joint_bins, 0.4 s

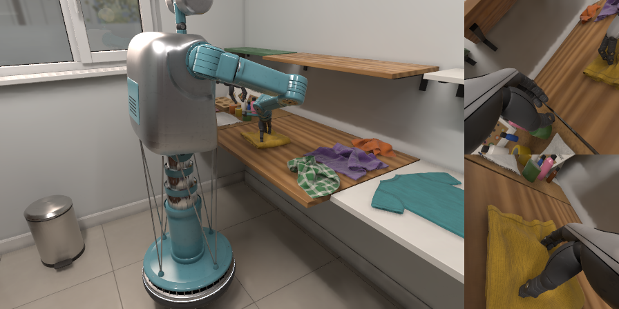R joints 78 22 -108 99 31 -46 64, 456 2 803, 1 0 -100, 76 64 0, 88, tips 16 -2 125, 21 102 125, 4 101 125. L joints 84 75 -99 128 34 -42 58, 464 262 933, 17 -5 -98, -93 33 -17, 23, tips 15 -28 124, 21 -67 126, 4 -66 125. Torso joints 314. Base. Camera -347 -1118 1328, 44 80 -41, 87 -49 -2

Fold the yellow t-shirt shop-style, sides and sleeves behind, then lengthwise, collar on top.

132 129 124 127 135 139 115 234 128 128 128 128 128 128 128 128 128 128 128 128 128 128 128 128 62 128 128 128 128 128 128 128 128 128 128 128 128 128
